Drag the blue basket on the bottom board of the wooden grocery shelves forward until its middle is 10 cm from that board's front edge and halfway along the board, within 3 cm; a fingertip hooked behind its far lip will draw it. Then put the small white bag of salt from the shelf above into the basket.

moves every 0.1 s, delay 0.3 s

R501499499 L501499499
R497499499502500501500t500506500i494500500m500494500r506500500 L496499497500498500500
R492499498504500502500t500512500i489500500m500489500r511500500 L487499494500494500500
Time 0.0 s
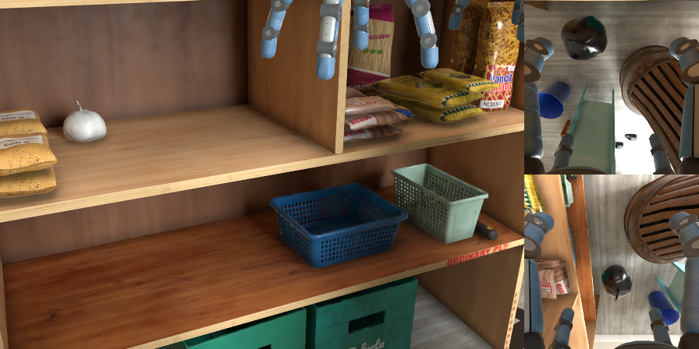C521 R615530504500600500465500406195t500390679i609500679m500609679r391500679e714475474 L530531443500600500535500594196t500610679i610500679m500390679r390500679e550475342

R486499496506500503500t500511500i489500500m500489500r511500500 L479500491500490500500
R482499496508500504500t500509500i489500500m500489500r511500500 L473500488500488500500
R479499495510500504500t500506500i491500500m500491500r509500500 L469500486500486500500e498498496
R477499495511500505500t500505500i496500500m500496500r504500500 L467499486500485501500e496497496
R474498495511500506500t500505500i496500500m500497500r503500500 L464499485500484501500e496497497
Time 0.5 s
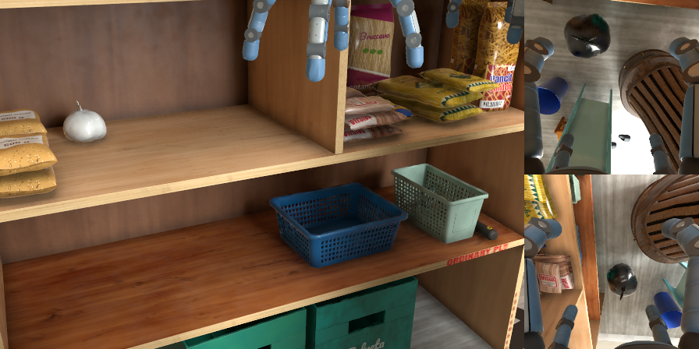C521 R609529503496600509465507407173t500403679i596500679m500596679r404500679e712476475 L522531440501600500522500598196t500610679i610500679m500390679r390500679e551476341

R474498494511500506500t500502501i489500501m500489501r511500501 L463499484500483501500e496497499
R474499494512499506500t500497500i499500500m500498500r502500500 L462499484500482501500e494496500
R473499495512499506500t500499500i500500499 L462499484500482501500e492495500
R474499495512500506500t500510500i489500500m500489500r511500500 L462499484500483501500e491494501
R476499495511500506500t500503499i502500499m500502499r498500499 L464499485500484501500e491494502
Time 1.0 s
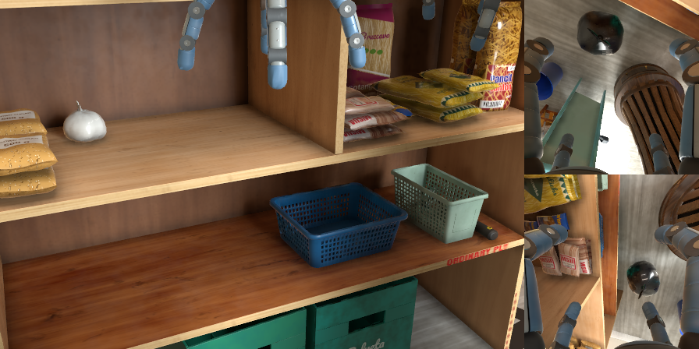C521 R593529501486594532464525410159t500408680i587500680m500586680r413500680e706479478 L499531431500600500486500599196t500610679i610500679m500390679r390500679e549474341

R479499496509500505500 L467499486501485501500e491494502
R482499496508500504500 L470499487501486501500e491494502
R485499496507500504500 L474499489500488501500e491493502
R489499498506500503500i501500500 L479499491500490501500e493495504
R493499499503499502500 L486499494500494501500e496498504
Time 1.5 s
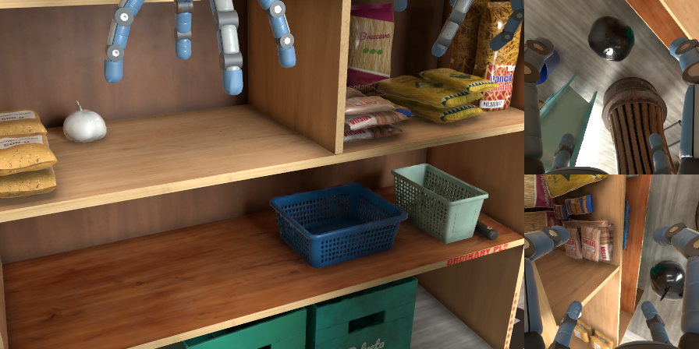C521 R581528500479585547461537416158t500411679i589500679m500588679r412500679e698483480 L481531424501600500460500591196t500610679i610500679m500390679r390500679e544470341

hold
hold
R502500500
hold
hold
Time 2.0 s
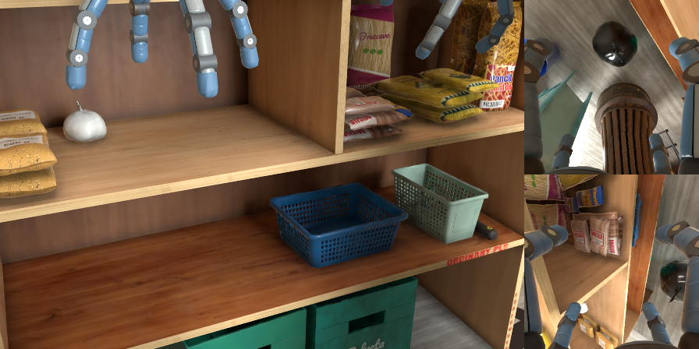C521 R577528500476582552460540418159t500410679i590500679m500589679r411500679e696484480 L474531421500600500451500587196t500610679i610500679m500390679r390500679e542469342

hold
R502500500 L501499500
hold
L502498500
hold
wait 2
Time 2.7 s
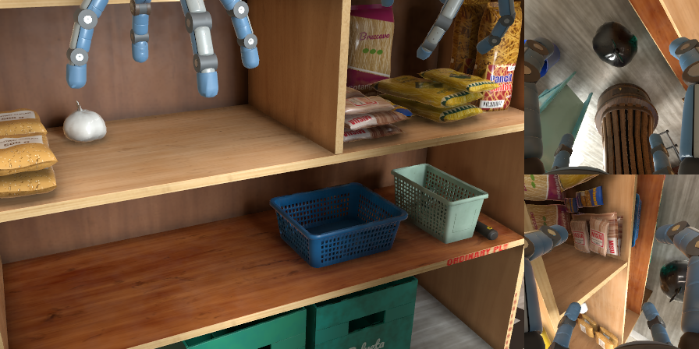C521 R577528500476582552460540418159t500410679i590500679m500589679r411500679e696484480 L474531421500600500451500587196t500610679i610500679m500390679r390500679e542469342

R501501500 L501501500
R501504500e498506499 L501504500e499505502
R501508500e498511499 L501508500e499509501
R501511500e498514500 L501511500e498512501
R501514500e498516500 L500513500e498514501
R501517500e498518500 L501516500e499517501
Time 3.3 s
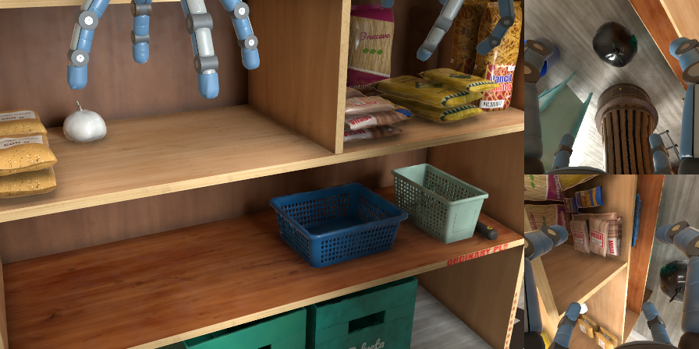C521 R577530500476582552460540417159t500410679i590500679m500589679r411500679e696486480 L474533421500600500451500587196t500610679i610500679m500390679r390500679e542472342

R501519500e498520500 L501519500e499519501
R501522500e498521499 L501522500e500520501
R501525500e499521499 L501525500e500521502
R501523500e499521500 L501523500e500521501
R501521500e498521500 L501520500e500520501
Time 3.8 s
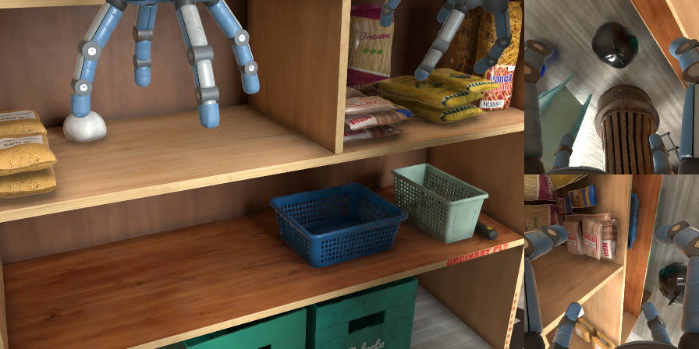C521 R577539500476582552460540418159t500410679i590500679m500589679r411500679e696496480 L474543421500600500451500587196t500610679i610500679m500390679r390500679e542482343

R501519500e498521500 L501519500e499519501
R501519500e498521499 L502519500e499519501
R501519499e498521499 L501519499e499520501
R501520499e498521500 L501519499e499520501
R501520500e498521500 L501520500e499520501
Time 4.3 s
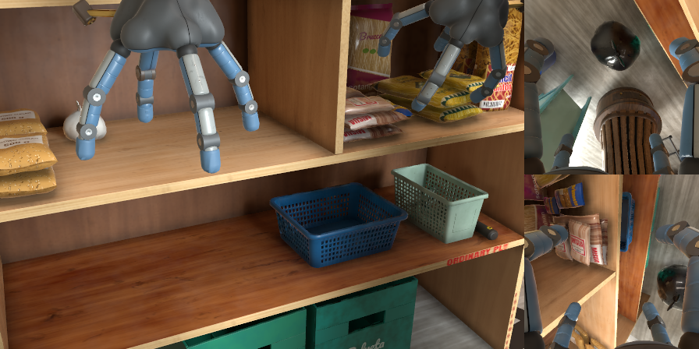C521 R577553500476582552460540418159t500410679i590500679m500589679r411500679e696507480 L474556422500600500451500587196t500610679i610500679m500390679r390500679e542493343

R501519501e498521500 L501519500e499519501
R501520500e498521500 L501519500e499519501
R501520499e498521499 L501519500e499519501
R501519500e498521499 L501519500e499519501
R501520500e498521500 L501519500e499519501
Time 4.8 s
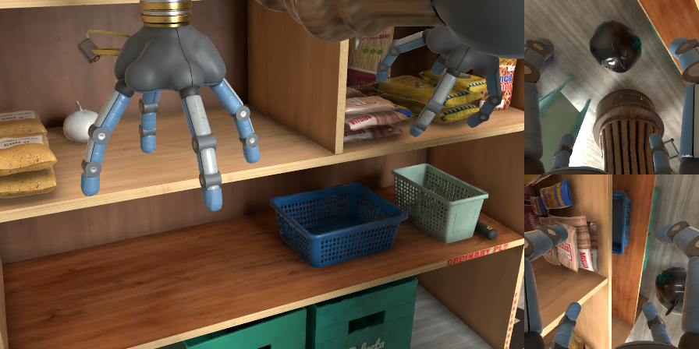C521 R577565500476582552460540418159t500410679i590500679m500589679r411500679e696519480 L474568421500600500451500587196t500610679i610500679m500390679r390500679e542505343

R501520500e498521500 L501519500e499519501
R501519500e498521499 L501519500e499519501
R501518500e498521499 L501518500e499519501
R501520500e498521500 L501520500e499520501
R500520500e498521500 L501520500e499520501
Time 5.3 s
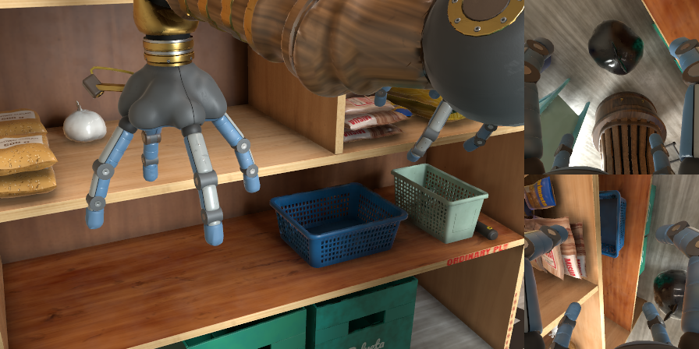C521 R577576500476582552460540418159t500410679i590500679m500589679r411500679e696530480 L474579421500600500451500587196t500610679i610500679m500390679r390500679e542516343

R501520500e498521500 L501519500e499519501
R501519500e498521500 L501518500e499519501
R501520500e498521499 L501520500e499520501
R501519500e498521499 L500520500e499520501
R501520500e498521500 L500520499e499520501
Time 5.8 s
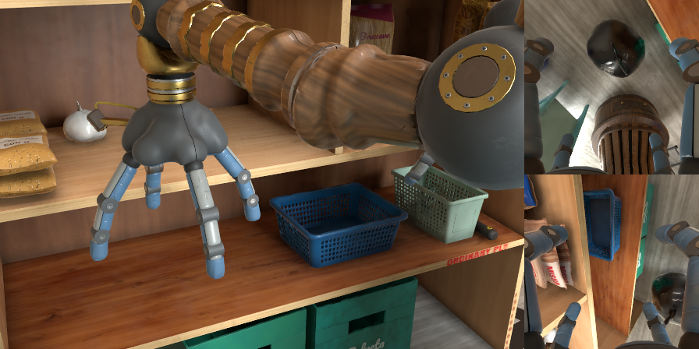C521 R577587500476582552460540418159t500410679i590500679m500589679r411500679e696541480 L475590421500600500451500587196t500610679i610500679m500390679r390500679e542527343

R501521500e498521500 L501520499e499520501
R500520500e498521499 L501519500e499520500
R501519500e498521499 L501518500e499519501
R501519499e498521500 L501519500e499519501
R501520499e498521500 L501519500e499520501
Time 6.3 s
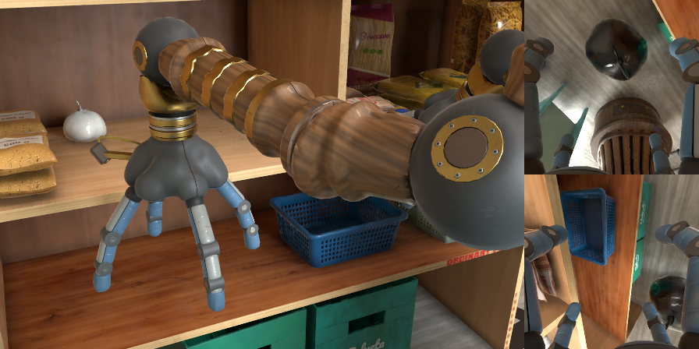C521 R577599500476582552460540418159t500410679i590500679m500589679r411500679e696553480 L474602421500600500451500587196t500610679i610500679m500390679r390500679e542539343

R500520500e498521500 L501520500e499520501
R500519500e498521500 L501519500e499520501
R501520500e499521499 L501520500e499520501
R501520500e499521499 L500520500e499520501
R501521500e499521500 L500520500e499520501
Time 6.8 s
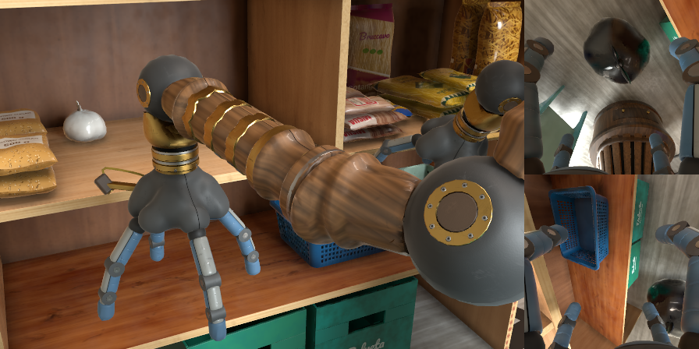C521 R577609500476582552460540418159t500410679i590500679m500589679r411500679e696564480 L475612421500600500451500587196t500610679i610500679m500390679r390500679e542550343

R501521500e498521500 L501520500e499520501
R501520500e498521500 L501519500e499520501
R501518500e498521500 L501517500e499519500
R500515500e498521499 L501515500e498519500
R500512500e497519499 L500512499e498516500
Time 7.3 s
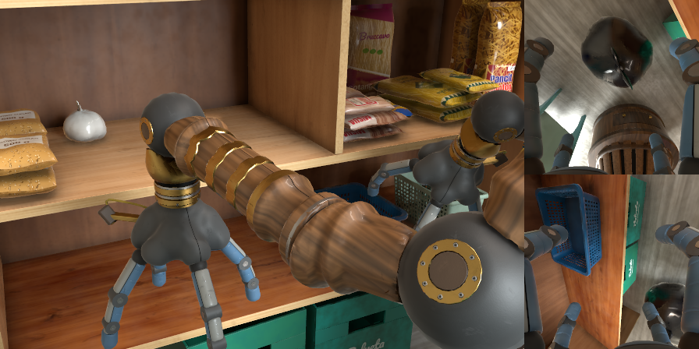C521 R577621500476582552460540418159t500410679i590500679m500589679r411500679e696576480 L474624421500600500451500587196t500610679i610500679m500390679r390500679e542561343

R501509500e498513500 L500508500e498511500
R501506500e499507500 L501505500e499506501
hold
hold
R498503506503500501500
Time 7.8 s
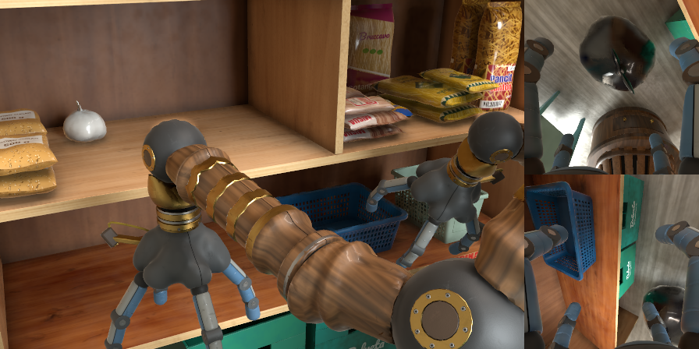C521 R577627500476582552460540417159t500410679i590500679m500589679r411500679e696584480 L475631421500600500451500587196t500610679i610500679m500390679r390500679e542569342

R495505513507501503500
R491507520510500505500 L500500500
R489508525512500506500
R488508528514500507500
R486507530515499507500
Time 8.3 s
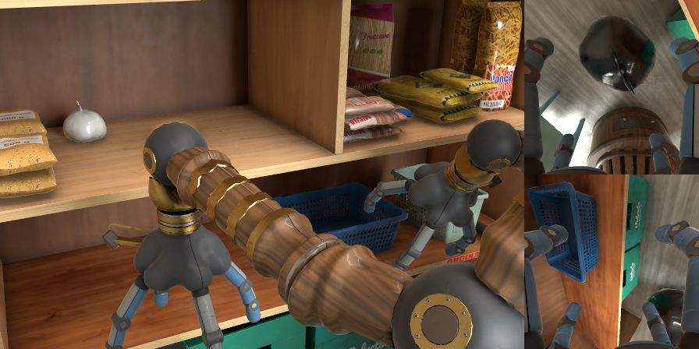C521 R575629505473576559458546422159t500410679i590500679m500589679r411500679e696584481 L474631421500600500451500587196t500610679i610500679m500390679r390500679e542569342

R486504531515499507500
R486500532515499508500
R487495530514499507500
R489492526512499506500
R491491520509500505500
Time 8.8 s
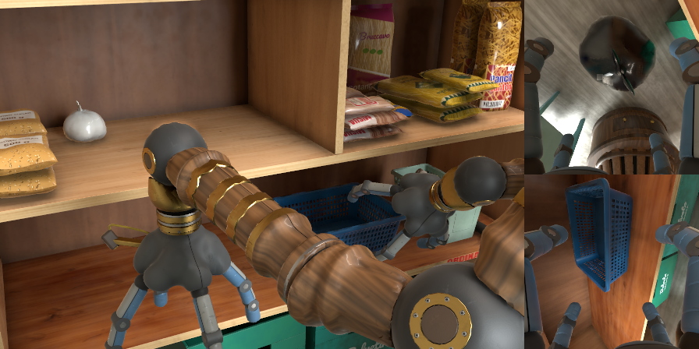C521 R567632523465553577452560436159t500410679i590500679m500589679r411500679e694585482 L474631421500600500451500587196t500610679i610500679m500390679r390500679e542569343

R494492513506500504500
R497494507
hold
R501500500501500500500
hold
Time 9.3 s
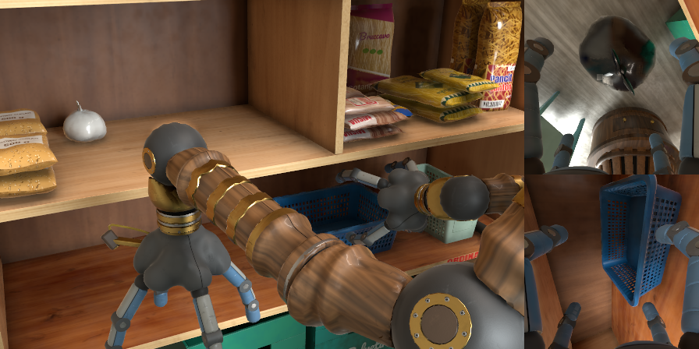C521 R562627533461539583448565445159t500410679i590500679m500589679r411500679e692585483 L474631421500600500451500587196t500610679i610500679m500390679r390500679e542569342

hold
R496498509502499502500
R490498519505499503500
R486498527506499503500
R483498532506499504500
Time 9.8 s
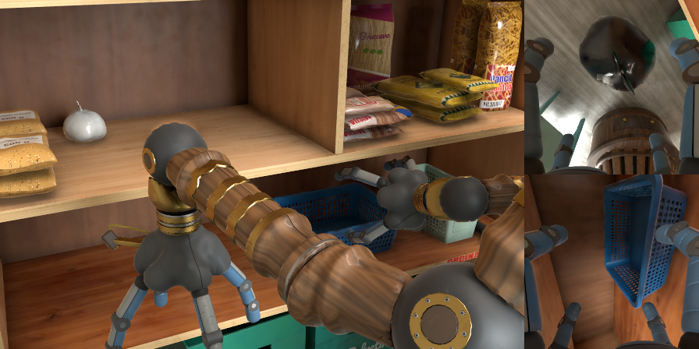C521 R562627533461538584448566446159t500410679i590500679m500589679r411500679e692585483 L474631421500600500451500587196t500610679i610500679m500390679r390500679e542569343

R482500535505500503500
R483504534
R483508533499499500500
R483512532497499499500
R485518530495500498500
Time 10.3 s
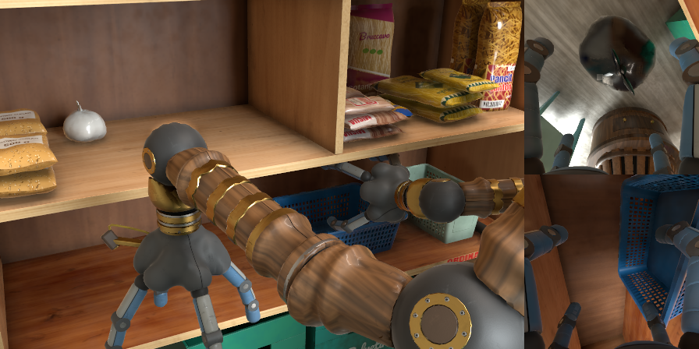C521 R553627550459527587444568452159t500410679i590500679m500589679r411500679e683588482 L474631421500600500451500587196t500610679i610500679m500390679r390500679e542569342

R487522525493500497500
R490524518492500497500
R493524511493499497500
R494519504494499497500
R494513497496500498500
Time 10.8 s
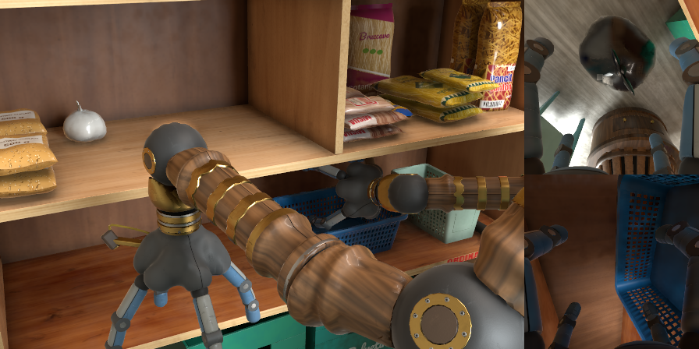C521 R544639567460537584447565446159t500410679i590500679m500589679r411500679e670592480 L474631421500600500451500587196t500610679i610500679m500390679r390500679e542569342

R490507489
R487503483
R483501478
R480500474500501500500
R478499472
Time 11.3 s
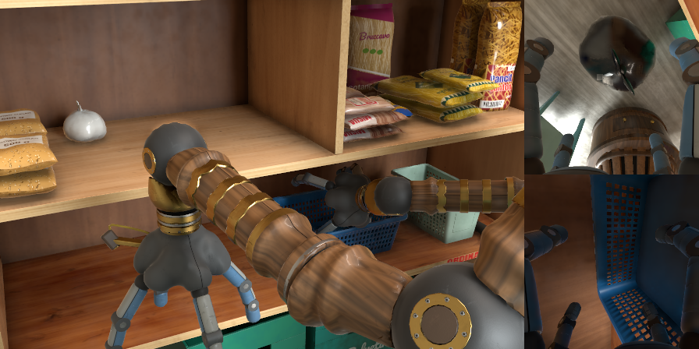C521 R539645564461544581450563441159t500410679i590500679m500589679r411500679e664592479 L474631421500600500451500587196t500610679i610500679m500390679r390500679e542569342

R478500472
R478500472
R478499471
R478500471
R477499472501501501500
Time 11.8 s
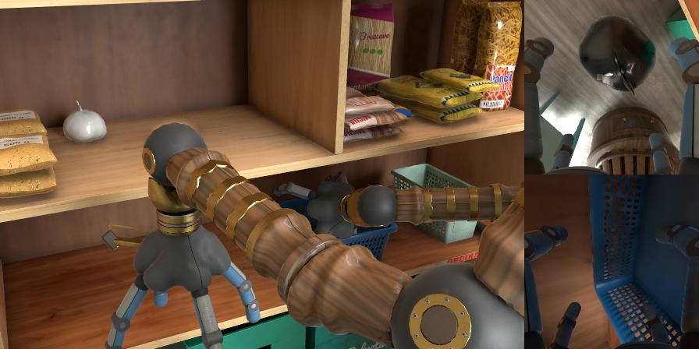C521 R528646551462545581450563441159t500410679i590500679m500589679r411500679e655593476 L474631421500600500451500587196t500610679i610500679m500390679r390500679e542569342

R478500473
R479500473m500501500
R483500478
R488500485
R494499492
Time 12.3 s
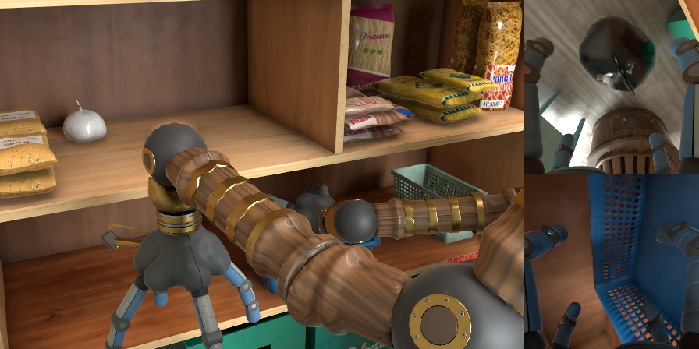C521 R514646534462544581449563442159t500410679i590500679m500589679r411500679e643593473 L474631421500600500451500587196t500610679i610500679m500390679r390500679e542569342

hold
hold
hold
Rt500523501i489500500m500489500r515500501
Rt500522502m500489501
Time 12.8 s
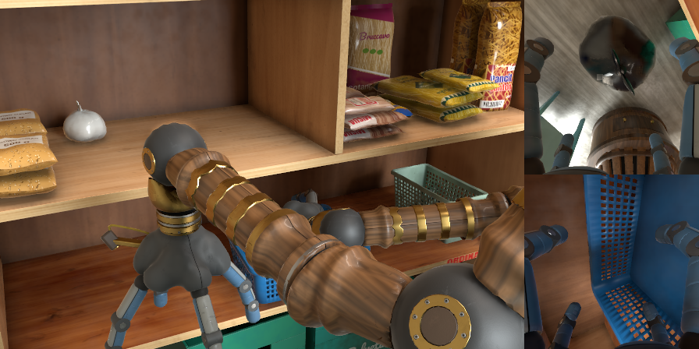C521 R511646529462544581449563442160t500410679i590500679m500590679r411500679e640593471 L474631421500600500451500587196t500610679i610500679m500390679r390500679e542569342

Rt500520501i490500500m500489500r514500501
Rt500517501r511500501
Rt500517500r510500501
Rt500516500r510500501
Rt500516499r510500501
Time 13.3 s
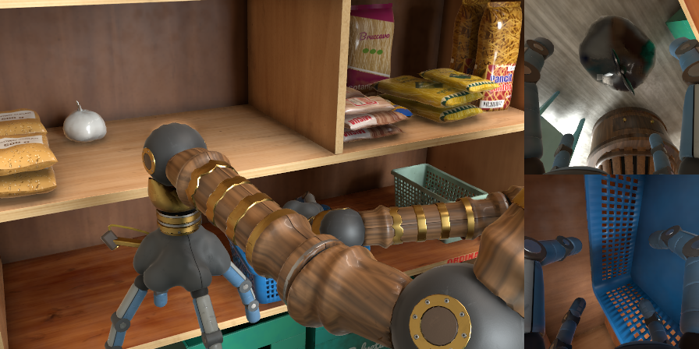C521 R511645529462544581449563442122t500436681i578500679m500578679r427500680e640593471 L474631421500600500451500587196t500610679i610500679m500390679r390500679e542569342

Rt500516498r510500500
Rt500513498r510500500
Rt500507499r510500500
Rr510500500
Rr510500499
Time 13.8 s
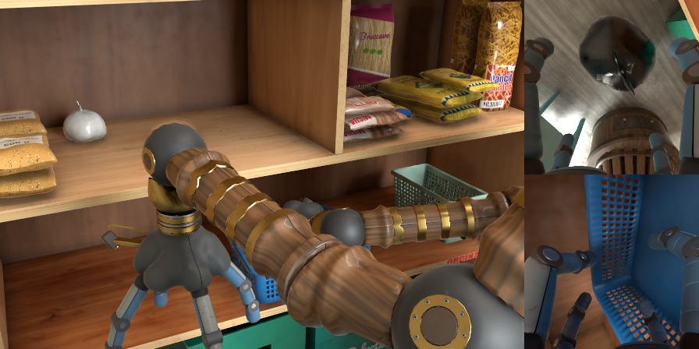C521 R511645529462544581449563442094t500464679i578500679m500577679r443500681e640593471 L474631421500600500451500587196t500610679i610500679m500390679r390500679e542569342

R501498500r510500499
R501489501501501500500r510500499
R501480500501502501500r510500499
R501475497501502501500r508500499 L501499500
R502475493502502501500
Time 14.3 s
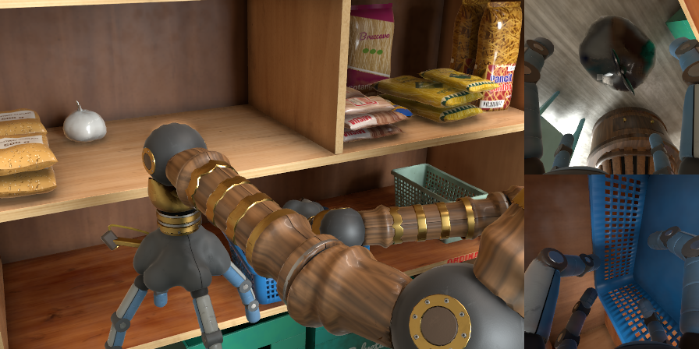C521 R511642530463544582448564443092t500465679i578500679m500577679r458500680e640593471 L474631421500600500451500587196t500610679i610500679m500390679r390500679e542569342

R503479484503501501500
R504483474503501501500
R504485463504501502500r501500500
R504487455504500502500
R504487450504500501500
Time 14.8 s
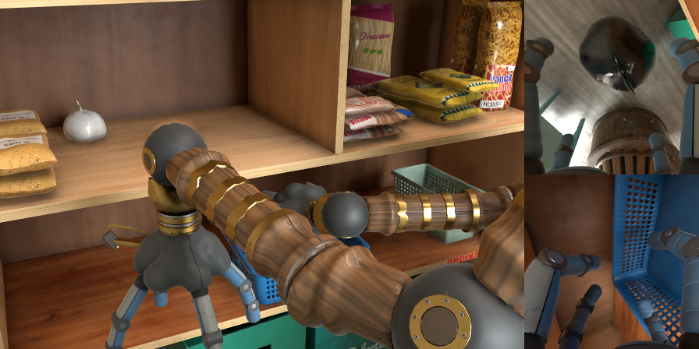C521 R512631520464540584446565446092t500465679i578500679m500577679r465500679e641593471 L474631421500600500451500587196t500610679i610500679m500390679r390500679e542569342

R503486449503500501500
R500482452502500501500
R496477455
R493472461500499500500
R490467468499498499500
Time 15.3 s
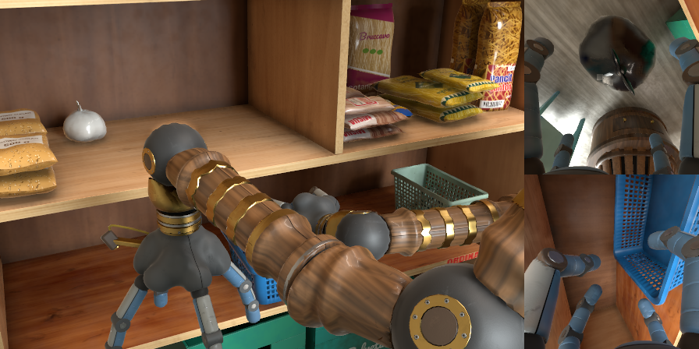C521 R513622493462534586445566449092t500465679i578500679m500577679r465500679e639593467 L474631421500600500451500587196t500610679i610500679m500390679r390500679e542569342

R487463475498497499500
R483459482498497499500e483496486
R480456490498497499500
R477454494497496499500
R474454501497495499500
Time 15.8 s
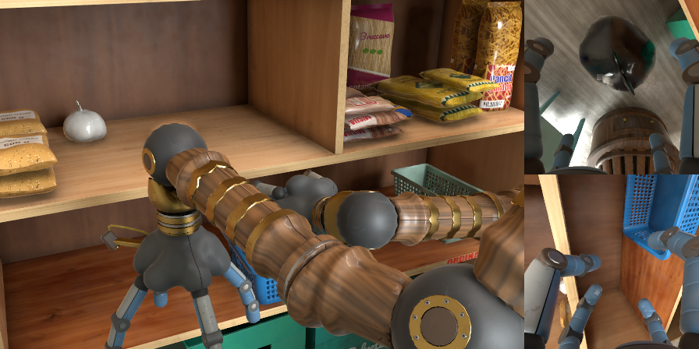C521 R506605479459537583448566446092t500465679i578500679m500577679r465500679e631591461 L474631421500600500451500587196t500610679i610500679m500390679r390500679e542569342

R472455505498494499500
R471458509498494499500
R469462513498493500500
R467470517498492500500
R466477522499492500500
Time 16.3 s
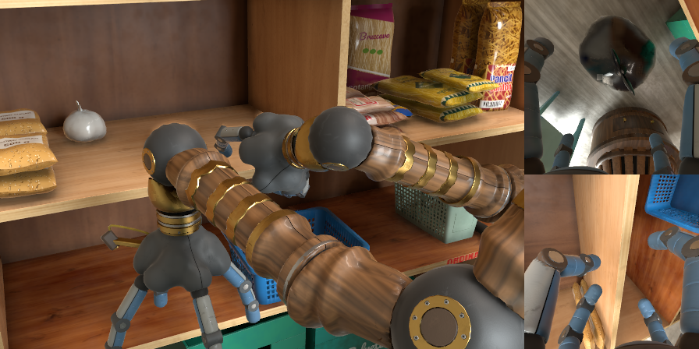C521 R489578480452543576457564437092t500465679i578500679m500577679r465500679e618587455 L474631421500600500451500587196t500610679i610500679m500390679r390500679e542569342

R464484527500492501500
R462490531500491501500e481492504
R461495533500491501500
R461497534501491502500
R461500534501491502500
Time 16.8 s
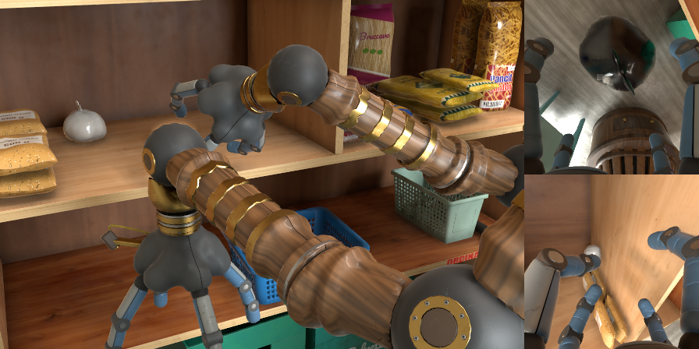C521 R468569494441544568467564430092t500465679i578500679m500577679r465500679e605582456 L474631421500600500451500587196t500610679i610500679m500390679r390500679e542569342

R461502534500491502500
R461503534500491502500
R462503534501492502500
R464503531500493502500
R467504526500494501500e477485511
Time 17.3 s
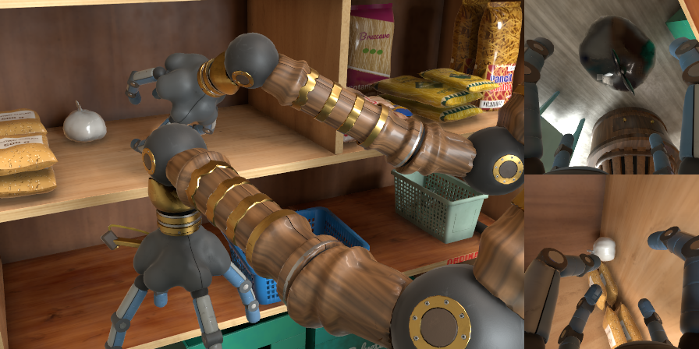C521 R445569513431542559477564427092t500465679i578500679m500577679r465500679e592576462 L474631421500600500451500587196t500610679i610500679m500390679r390500679e542569342

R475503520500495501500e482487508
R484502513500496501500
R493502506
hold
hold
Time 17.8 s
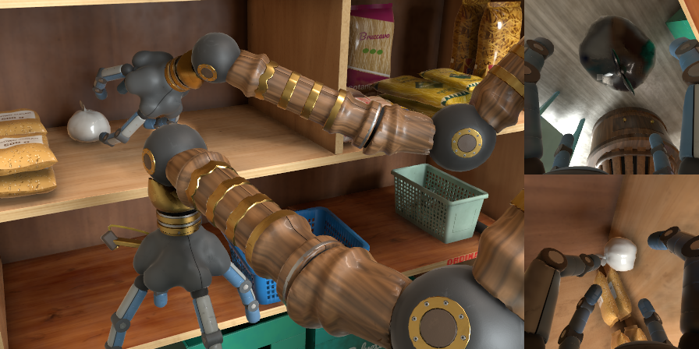C521 R430570524426541553482565426092t500465679i578500679m500577679r465500679e582569468 L474631421500600500451500587196t500610679i610500679m500390679r390500679e542569342

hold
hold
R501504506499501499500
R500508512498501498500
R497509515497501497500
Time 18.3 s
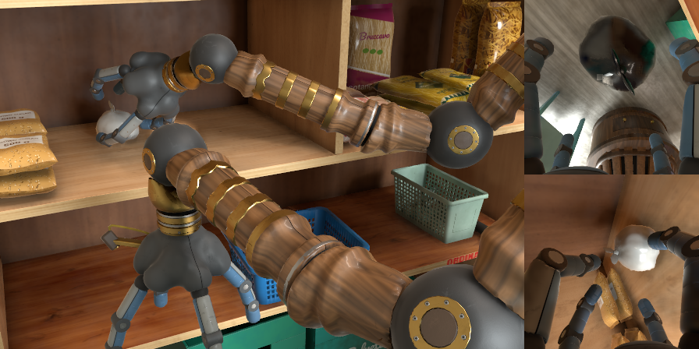C521 R430571524426541553482565426092t500465679i578500679m500577679r465500679e582569468 L474631421500600500451500587196t500610679i610500679m500390679r390500679e542569342

R494508515497502497500
R491507515498502497500
R489506514498501497500
R490505511498501498500
R493503509499501498500
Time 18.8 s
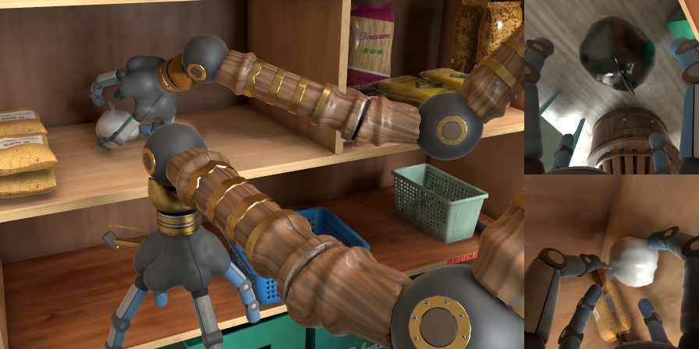C521 R426576532430547554483562423092t500465679i578500679m500577679r465500679e576564471 L474631421500600500451500587196t500610679i610500679m500390679r390500679e542569342

R496501505
Ri501501501
Ri501502501m502502501
Ri502503501m503504501
R502501500t500503500i497501500m501497500r503500500
